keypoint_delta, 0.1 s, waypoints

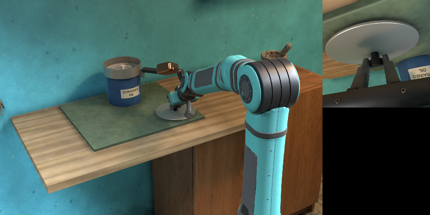R 27 783 1596, -30 69 66, -91 0 -41, 27. Base. Camera 827, -2 44 90, 100 4 0

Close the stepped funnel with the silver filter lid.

R529420482476501487525500509 B500500501
